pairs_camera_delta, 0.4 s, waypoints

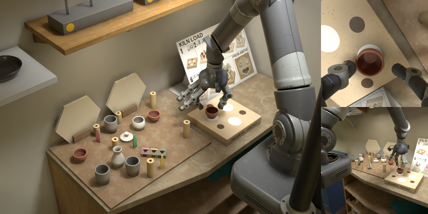R 203 -10 1764, -1 80 60, -100 2 -5, 57, tips 0 -42 176, 30 121 160, 0 39 178, -30 124 158. Base. Camera 1163, 1 -80 -60

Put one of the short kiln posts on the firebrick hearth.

position x=-82 y=+9 z=-36 rotation rx=+2.0 ry=-6.0 rz=-3.7 grip=-18 thumb thumb_x=+0 thumb_y=+8 thumb_z=+0 index index_x=+0 index_y=+3 index_z=-3 middle middle_x=+0 middle_y=-8 middle_z=+0 ring ring_x=+0 ring_y=+2 ring_z=-1 | base forward=+1 left=+0 turn_left=+0.0
